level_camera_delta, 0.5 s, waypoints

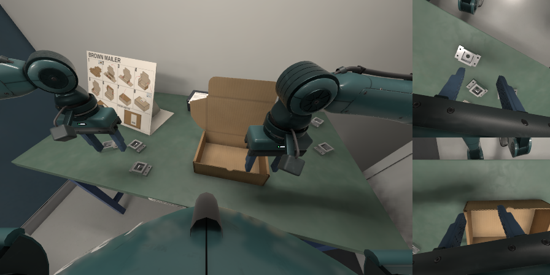R 141 303 193, -1 100 0, -100 -1 0, 58. L -278 305 260, 0 100 0, -100 0 -1, 58. Base. Head 0 46. Camera 445, 0 72 70, 100 0 0

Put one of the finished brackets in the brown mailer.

R499500500 L499500500500500500500 B502489519
